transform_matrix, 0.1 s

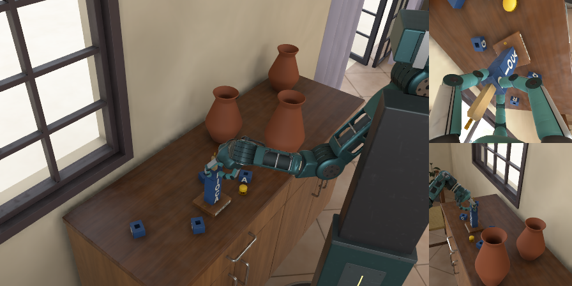R 11 507 164, 16 38 -91, -97 -11 -21, 33, tips 0 -33 153, 6 3 144, -29 17 153. Base. Camera -996 283 1094, 77 19 -61, 27 -96 5
matrix: 0.177 -0.972 0.158 0.011 -0.921 -0.106 0.376 0.507 -0.348 -0.212 -0.913 0.164; gripper: 0.033; thumb: 0.000 -0.033 0.153; index: 0.006 0.003 0.144; middle: -0.029 0.017 0.153
base: 0.000 0.000 0.000

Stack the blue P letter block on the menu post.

matrix: 0.177 -0.972 0.157 0.010 -0.920 -0.107 0.376 0.507 -0.349 -0.211 -0.913 0.163; gripper: 0.018; thumb: 0.000 -0.013 0.146; middle: -0.005 0.002 0.142
